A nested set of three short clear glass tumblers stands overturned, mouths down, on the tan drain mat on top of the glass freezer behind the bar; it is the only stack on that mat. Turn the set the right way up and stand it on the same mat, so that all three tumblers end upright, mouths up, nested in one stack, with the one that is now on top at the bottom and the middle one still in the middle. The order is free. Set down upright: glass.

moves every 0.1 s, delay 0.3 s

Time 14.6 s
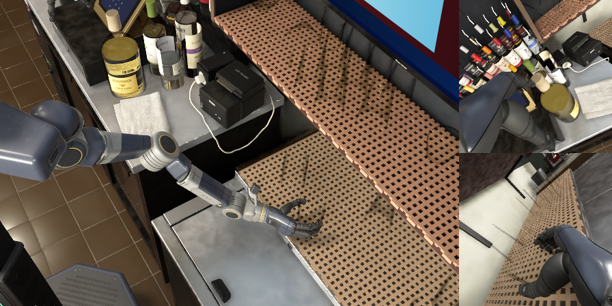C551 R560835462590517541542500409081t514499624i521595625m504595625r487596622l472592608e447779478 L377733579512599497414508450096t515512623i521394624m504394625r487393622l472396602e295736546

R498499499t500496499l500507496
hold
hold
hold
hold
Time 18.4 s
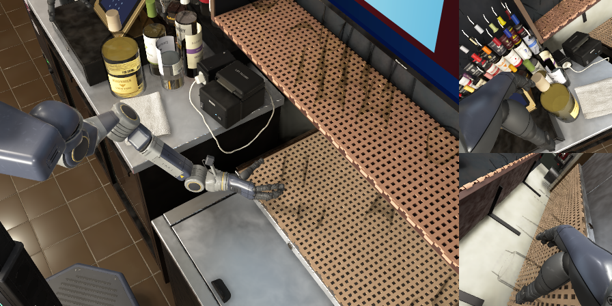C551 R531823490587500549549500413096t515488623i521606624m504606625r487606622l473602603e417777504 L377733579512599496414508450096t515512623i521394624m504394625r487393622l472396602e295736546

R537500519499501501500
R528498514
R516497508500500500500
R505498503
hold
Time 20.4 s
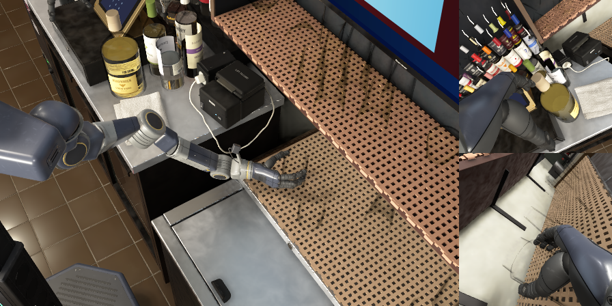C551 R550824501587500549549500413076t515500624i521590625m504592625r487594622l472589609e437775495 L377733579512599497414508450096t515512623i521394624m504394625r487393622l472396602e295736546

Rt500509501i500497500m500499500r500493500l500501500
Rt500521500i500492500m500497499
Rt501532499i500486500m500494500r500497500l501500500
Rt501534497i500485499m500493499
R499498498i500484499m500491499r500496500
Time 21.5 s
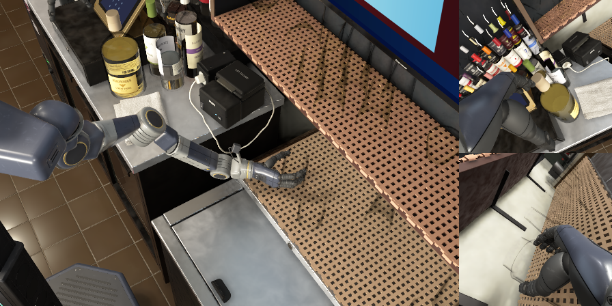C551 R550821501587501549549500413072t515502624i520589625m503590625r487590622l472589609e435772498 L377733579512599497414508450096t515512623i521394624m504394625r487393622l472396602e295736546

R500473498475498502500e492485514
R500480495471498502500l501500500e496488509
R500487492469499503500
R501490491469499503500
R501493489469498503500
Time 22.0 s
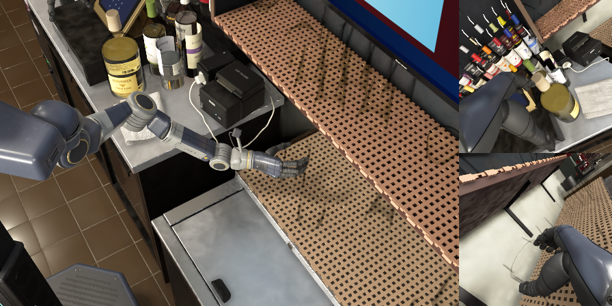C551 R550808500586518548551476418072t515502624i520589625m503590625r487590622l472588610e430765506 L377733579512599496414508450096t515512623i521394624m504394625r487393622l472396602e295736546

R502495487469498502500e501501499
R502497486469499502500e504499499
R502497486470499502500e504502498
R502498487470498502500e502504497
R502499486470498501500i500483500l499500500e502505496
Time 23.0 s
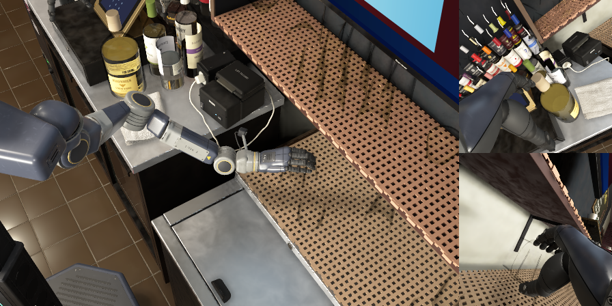C551 R554807486580560500559420491072t515502624i521588626m503589625r487590622l472589609e430767505 L377733579512599496414508450096t515512623i521394624m504394625r487393622l472396602e295736546

R502500487470499501500
R502501486470499501500
R502501486470498500500e504506494
R502502486470498500500e504506494
R502502486469498500500e504507493
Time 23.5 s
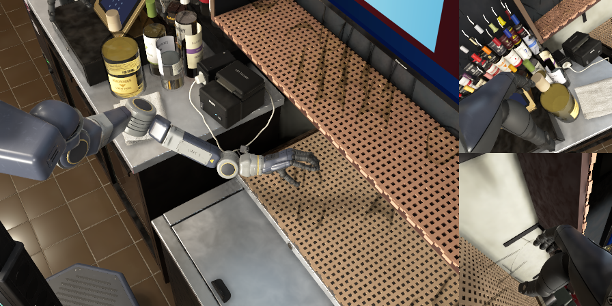C551 R556808478579552468561431538072t516502624i521588626m504589625r487590622l472588609e431771501 L377733579512599496414508450096t515512623i521394624m504394625r487393622l472396602e295736546

R502501486469498500500e503507492
R501502485469499499500e504507491
R501503484470499499500t498532497i500483499e505507490
R502504485471498499500e506508489
R502509484476499500500
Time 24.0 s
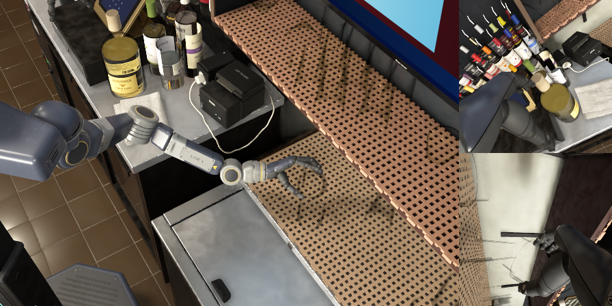C551 R558809470580527447560465572072t517502624i521589626m504589625r487590622l472588610e433775497 L377733579512599496414508450096t515512623i521394624m504394625r487393622l472396602e295736546

R502513487482499500500
R500509492490499500500
hold
hold
hold
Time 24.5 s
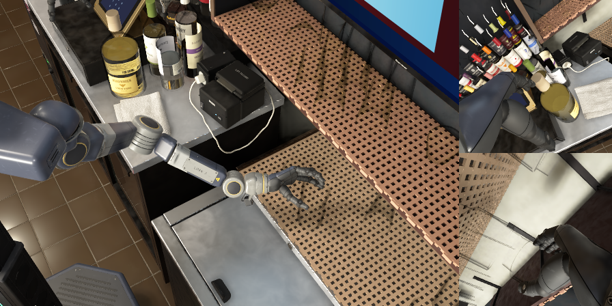C551 R560814462581501442558500582072t517502624i521588626m504589625r487590622l472588610e435779491 L377733579512599497414508450096t515512623i521394624m504394625r487393622l472396602e295736546

Rt497532497m501491500
hold
R498497498
hold
hold
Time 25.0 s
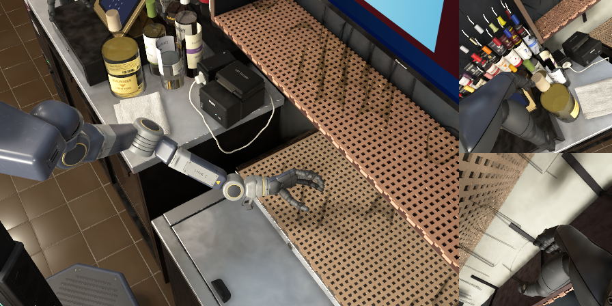C551 R559814462582501442558500582072t516502624i521588626m504589625r488590622l472588609e435779491 L377733579512599496414508450096t515512623i521394624m504394625r487393622l472396602e295736546

hold
R499505502499500500500
R499511503498500500500
R499513502
R498512500499500500500
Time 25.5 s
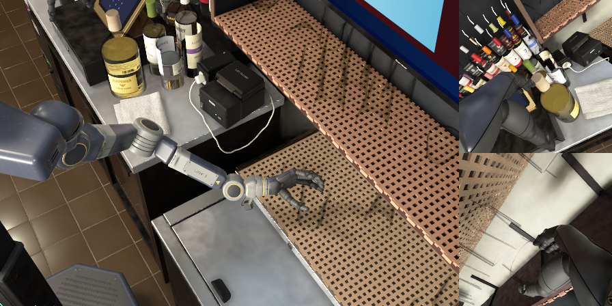C551 R559816463582500442558501582072t516502624i521588626m504589626r488590622l472588609e435780491 L377733579512599497414508450096t515512623i521394624m504394625r487393622l472396602e295736546

R498509499499500500500
R498505499
R499503500
R499502499t496532497m500491499l500501500
hold
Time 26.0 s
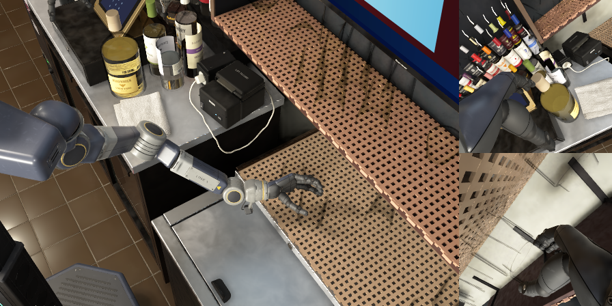C551 R559821463582499442558503582072t516502624i521588626m504589626r488590622l472588609e437780488 L377733579512599497414508450096t515512623i521394624m504394625r487393622l472396602e295736546

hold
hold
R498498499t499516500i500492500m500496500r500498500
Rt501500500i500501500m500499500r500499500
Rt500499500i500502500m500502500r500501500l500501500
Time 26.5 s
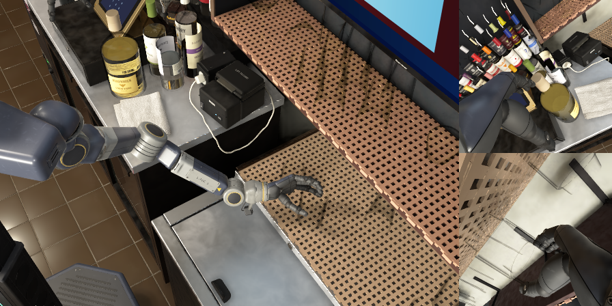C551 R559822463582499442558503582072t514502624i521588625m504589626r488590622l473590609e438780488 L377733579512599496414508450096t515512623i521394624m504394625r487393622l472396602e295736546

Rt499498500i500503500m500503500r500503500l500503499
Rt498497500i500503500m500504500r500505500l500504499
Rt499493500i500508500m500508500r500508500l500508497
Rt500488499i500514499m500514500r500511500l500510495
Rt501491499r500508500
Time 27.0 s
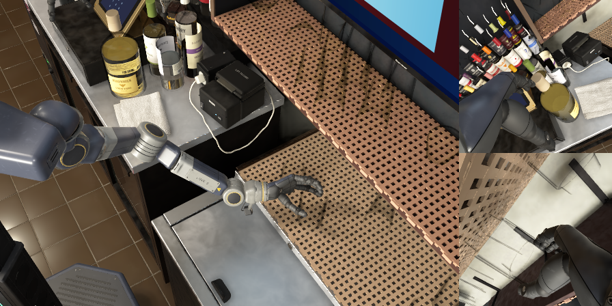C551 R559822463582499442558503582079t515499624i521592625m504593626r488594622l473592608e438780488 L377733579512599497414508450096t515512623i521394624m504394625r487393622l472396602e295736546

Rr500507500l499507497
Rl499506497
Rl499505497
hold
hold
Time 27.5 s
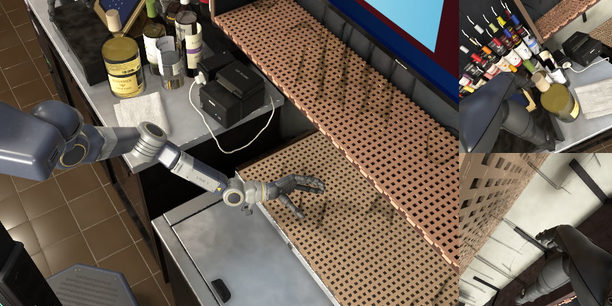C551 R559822463582499442558503582096t515487623i522605625m504606626r487607622l472602603e438780488 L377733579512599496414508450096t515512623i521394624m504394625r487393622l472396602e295736546

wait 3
R498499500
hold
hold
R498498499
R495498501
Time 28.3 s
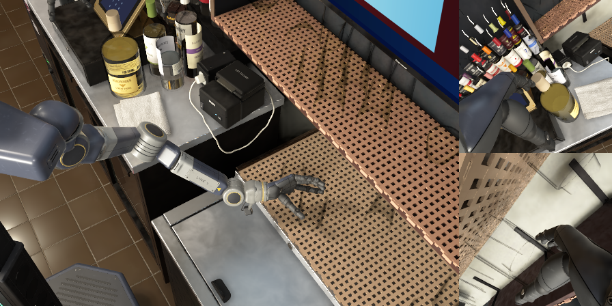C551 R559822463582499442558503582096t515487623i522605625m504606626r487607622l473601604e438780488 L377733579512599497414508450096t515512623i521394624m504394625r487393622l472396602e295736546

R491499505e495497508
R483499511501500500500
R473499518502500500500
R471500519509501499500
R479500514520502498500
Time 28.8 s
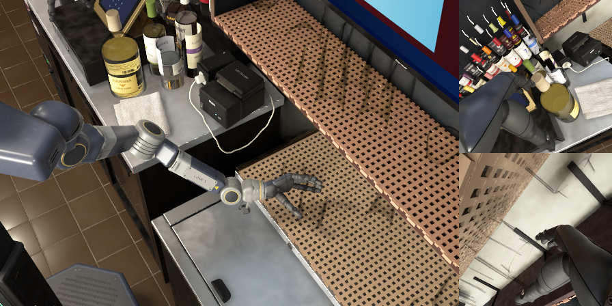C551 R555822466582500442558502582096t515487623i522605625m504606626r487607622l473601604e434780491 L377733579512599497414508450096t515512623i521394624m504394625r487393622l472396602e295736546

R488500508528503497500e493495508
R492501505530503497500e498494507
R493501505530503497500e499495506
R493502505530503497500e498495505
R493501505531504497500e499495505
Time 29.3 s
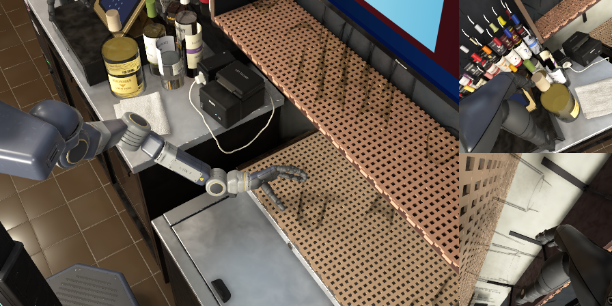C551 R546824473580519443560470574096t515487623i522605625m504606626r487607622l473601604e425780498 L377733579512599497414508450096t515512623i521394624m504394625r487393622l472396602e295736546

R493502504530504498500e499495505
R493502504530504498500e499495505
R493502504530504497500e500494505
R494503504530505498500
R494503503530505498500
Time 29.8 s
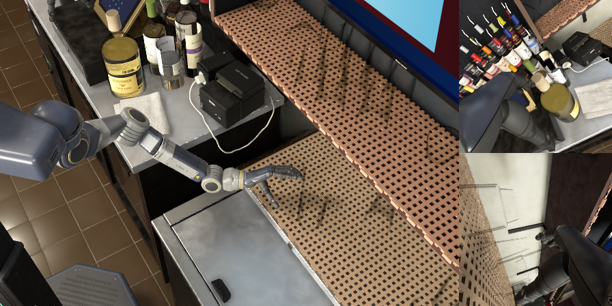C551 R542827477578547458561430536096t515487623i522605625m504606626r487607622l473601604e424777500 L377733579512599496414508450096t515512623i521394624m504394625r487393622l472396602e295736546

R493503504530505498500
R492504504530505499500
R493503503530505499500e499493505
R493504503530505499500e500494505
R493504503530505499500e498496504
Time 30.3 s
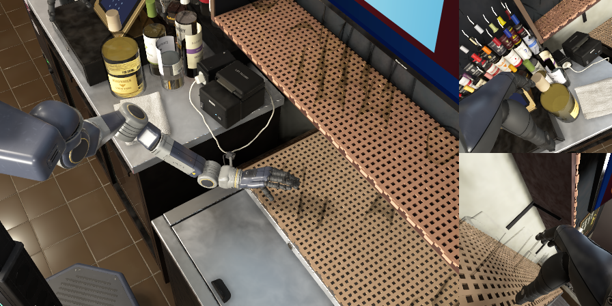C551 R539829480577560480560420491096t515487623i522605625m504606626r487607622l473601604e423775503 L377733579512599496414508450096t515512623i521394624m504394625r487393622l472396602e295736546

R493504503530504499500e496498503
R493504503530504499500
R493506503530504500500
R493506503530504500500
R493505503530504500500
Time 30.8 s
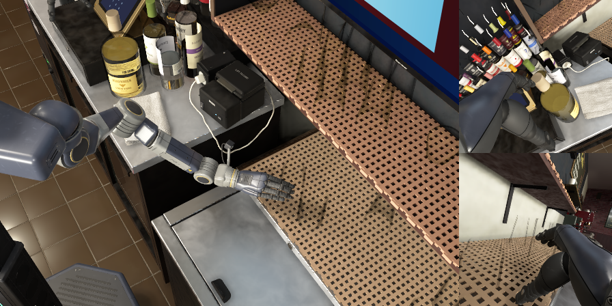C551 R536832483578562510555439444096t515487623i522605625m504606626r487607622l473601604e420774505 L377733579512599496414508450096t515512623i521394624m504394625r487393622l472396602e295736546

R493505503530503500500
R493506504530503500500
R492507505527502500500
R490509507523501500500e489511494
R492507506515501500500e493506497
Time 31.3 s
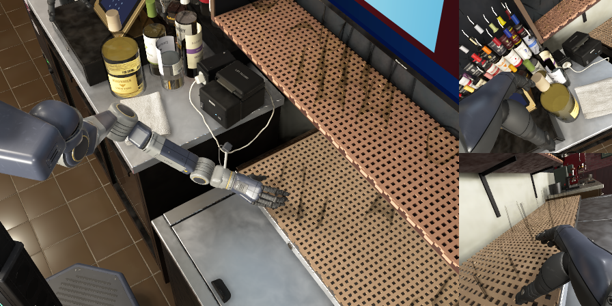C551 R533836487580548537551480416096t515487623i522605625m504606626r487607622l473601604e414779503 L377733579512599496414508450096t515512623i521394624m504394625r487393622l472396602e295736546

R496503503507501500500e497502499
hold
hold
hold
hold
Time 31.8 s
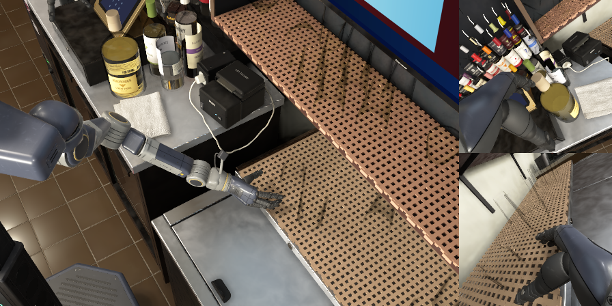C551 R530838490580538546549501413096t515487623i522605625m504606626r487607622l473601604e410782501 L377733579512599496414508450096t515512623i521394624m504394625r487393622l472396602e295736546

R508499506
R519499514
R528499519500500499500
R532500520
R528499516
R521498511
R514498508
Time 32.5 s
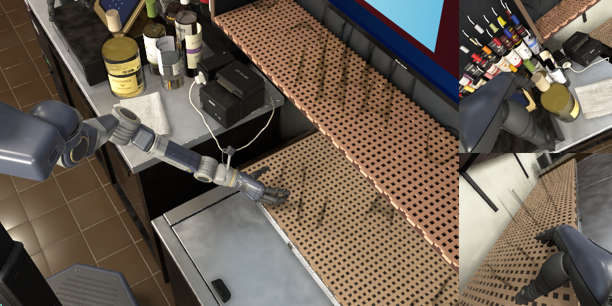C551 R540839497581538546549500413096t515487623i522605625m504606626r487607622l473601604e425776501 L377733579512599496414508450096t515512623i521394624m504394625r487393622l472396602e295736546

R508498505
R503498503
R500498500
hold
hold
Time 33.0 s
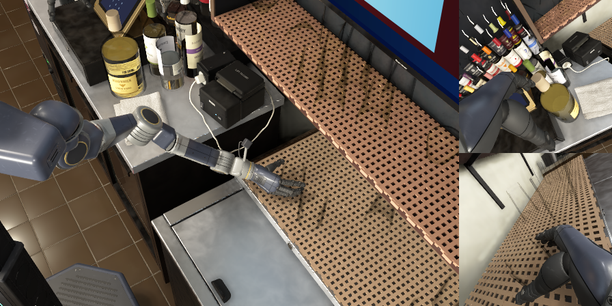C551 R549839502581538545549500413096t515487623i522605625m504606626r487607622l473601604e435774497 L377733579512599497414508450096t515512623i521394624m504394625r487393622l472396602e295736546

Rt500509502i499496501m500496500r500496500l499495502
Rt500510502i499495501m500495500r500495500
Rt500509501i500496500l499495503
Rt500505500m500496500r500496500l500494502
Rt500504500i500507498m500496500r500496500
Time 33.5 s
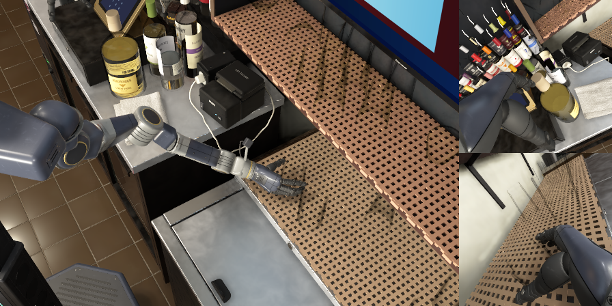C551 R550839502581538546549500413092t515494624i521599626m504603626r487603622l473595607e435774497 L377733579512599496414508450096t515512623i521394624m504394625r487393622l472396602e295736546

Rt500505500i500508498m500496500r500496500l500495501
Rt499500500m500496500r500496500l500493501
Rm500496500r500496500
Rt500498500m500496500r500496500l500495500
Rt500499500m500496500r500496500l500497500
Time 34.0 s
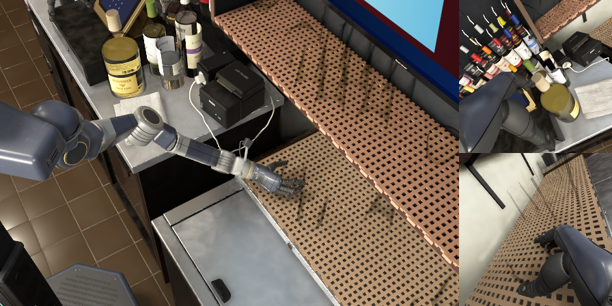C551 R549839502581538546549500413084t515501625i521602626m504598626r488598622l473588609e435774497 L377733579512599497414508450096t515512623i521394624m504394625r487393622l472396602e295736546

Rm500496500r500496500l500497500
Rm500495500r500496500l500496500
Rm500495500r500496500
Rm500495500r500496500l499497500
Rt500501500m500500499r500502500l499501500
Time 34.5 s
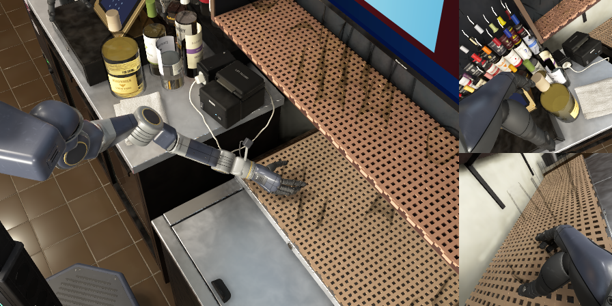C551 R549839502581538546549500413084t515498624i521603625m504591626r488591622l473580609e435774497 L377733579512599497414508450096t515512623i521394624m504394625r487393622l472396602e295736546

Rt501513501i500495501m500499499l500515498
Rt501525501i500489503m500496500
Rt501531499i500485503m500491499
R499498499t501526499m500487499r500495500
R499495499t501525498m500484498l500500501
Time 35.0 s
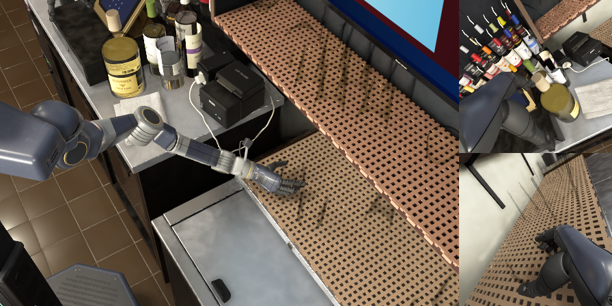C551 R549839502581538546549500413077t515503625i521598626m504591625r488592622l472590608e435774497 L377733579512599496414508450096t515512623i521394624m504394625r487393622l472396602e295736546

R499490499i500493501r500494500
R498483500r501494500e496490511
R498476500499500500500i500495501m501486499r501494500e495486514
R498468499493499500500e494480517
R499463499486499501500e496473519
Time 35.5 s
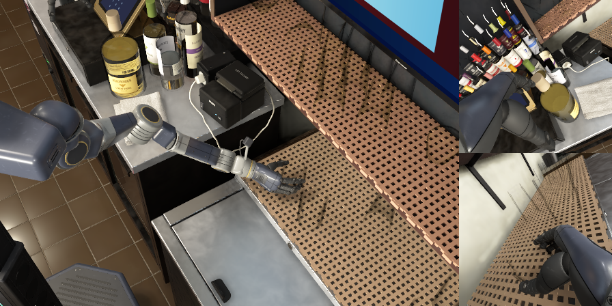C551 R550835502581538546549500413073t515504625i521593627m504591625r487591621l473592608e434772499 L377733579512599496414508450096t515512623i521394624m504394625r487393622l472396602e295736546

R499466500479499502500
R499471501474499503500
R499474502471499503500
R499475501471499503500t499526498i500494501r500494500
R498476500471498503500
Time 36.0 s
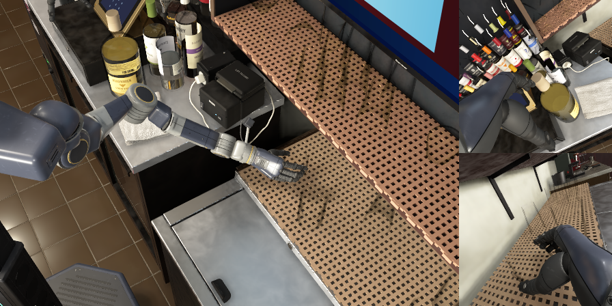C551 R550819502578553533551476418074t515504625i521594627m504591625r487591621l473592608e432758508 L377733579512599496414508450096t515512623i521394624m504394625r487393622l472396602e295736546

R498478498470498502500
R497481494470498502500e504487501
R496484491471499502500e502492501
R496486487471499502500e500498501
R495488485471498502500e496503502
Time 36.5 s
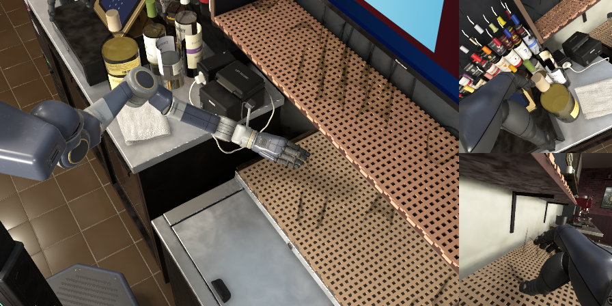C551 R549808500574567497556436448074t515503625i521593628m504590625r487591621l473592608e433747511 L377733579512599496414508450096t515512623i521394624m504394625r487393622l472396602e295736546

R495489484471498502500e496505501
R494491484471498501500e497508500
R494490483471499501500
R494491482471499501500
R495491483471498501500
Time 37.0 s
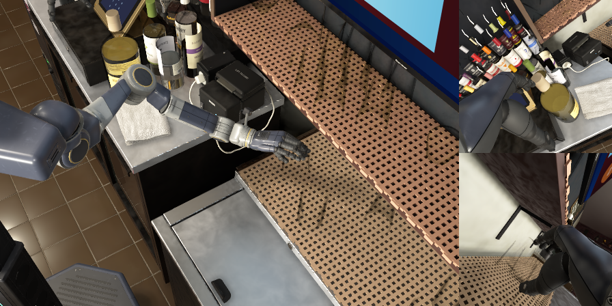C551 R547802491572559463560420491074t515503625i521593628m504590625r487591621l473592608e431748512 L377733579512599496414508450096t515512623i521394624m504394625r487393622l472396602e295736546

R495492483471498501500e494513499
R495492482471499500500e497513497
R495492482471499500500e497515496
R499493483471498500500e498517494
R502496482471498500500t498527498i500496501m500488499r501496501e502520491
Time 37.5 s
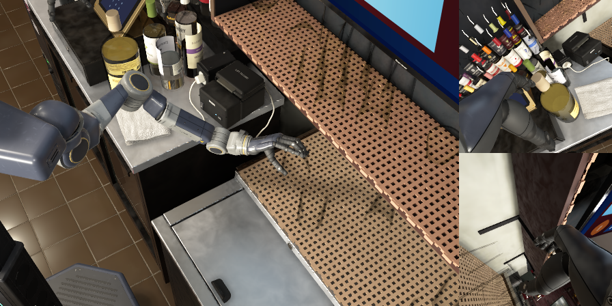C551 R545798482572535440561428532074t515503625i521593628m504590625r487590621l473592608e428755511 L377733579512599496414508450096t515512623i521394624m504394625r487393622l472396602e295736546

R507497483471499500500
R511499484471499500500
R513501484471499500500
R513501484471498500500e515518480
R514500484472498499500e517515478
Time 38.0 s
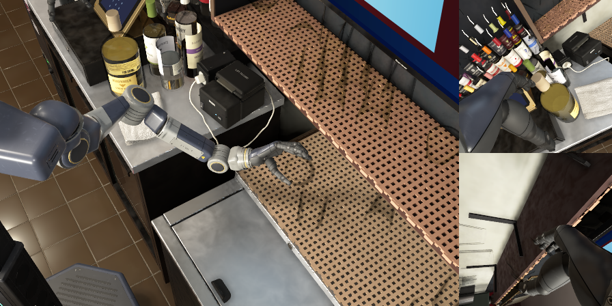C551 R548795473574499432561457567074t515503625i521595627m504590625r488591622l473592608e430766506 L377733579512599496414508450096t515512623i521394624m504394625r487393622l472396602e295736546

R516501483473498499500e517515476
R515507483479499499500
R513511485486499500500
R507507491493499500500
R501501497
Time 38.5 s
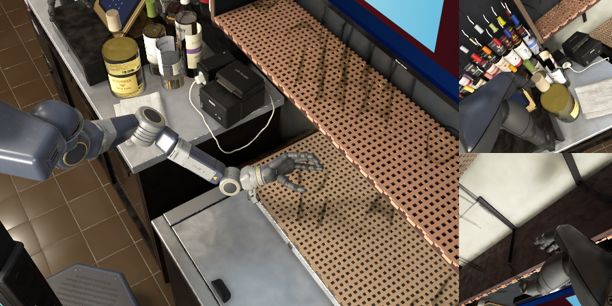C551 R558797464575465444559497581074t515503625i521595627m504590626r488591622l473592608e439775493 L377733579512599497414508450096t515512623i521394624m504394625r487393622l472396602e295736546

hold
R498497500500500500500
R498499499
R497505499499500500500
R497511500
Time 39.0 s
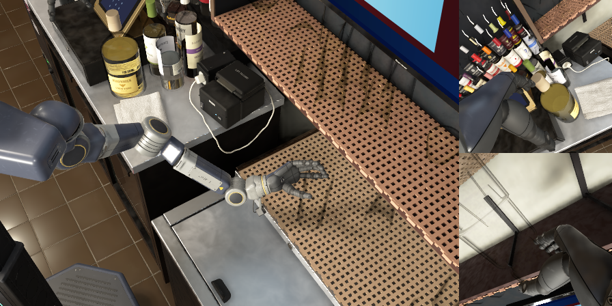C551 R559799463576463446558500582074t515503625i521595627m504590626r488591622l473592608e441776489 L377733579512599496414508450096t515512623i521394624m504394625r487393622l472396602e295736546

R497512500499500501500
R498511499t497527498
R498508499
R498504499
R499502499
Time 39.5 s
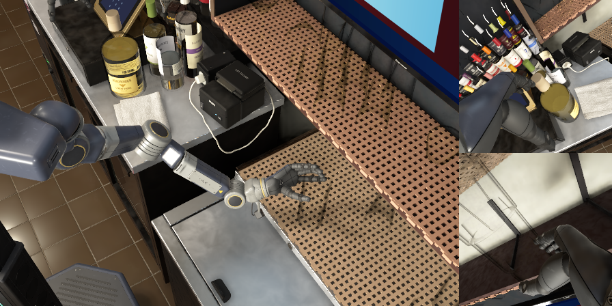C551 R559805463576462447558503582074t515503625i521595627m504590626r488591622l473592608e441778487 L377733579512599497414508450096t515512623i521394624m504394625r487393622l472396602e295736546

R499502499
hold
hold
hold
R498498500t498513500i500497501m500494500r500498500
